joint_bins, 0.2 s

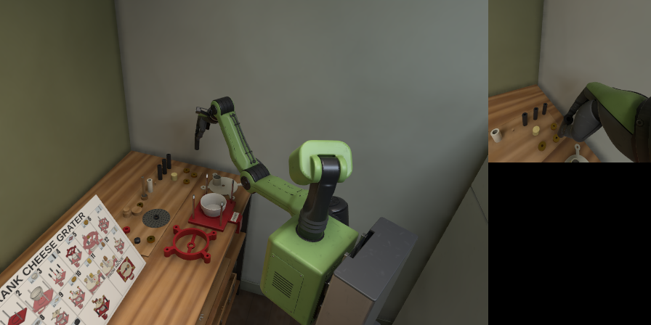R joints 72 11 67 -97 30, 735 -263 1124, 20 22 -96, 83 -56 4, 6, tips 15 31 124, 16 60 125, 7 45 63, -10 42 56. Torso joints 635. Base. Camera -195 592 1849, 51 -65 -56, -75 -66 9

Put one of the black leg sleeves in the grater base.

128 128 128 128 128 0 128 128 128 128 128 128 128 128 128 128 128 128 128 128 128 116
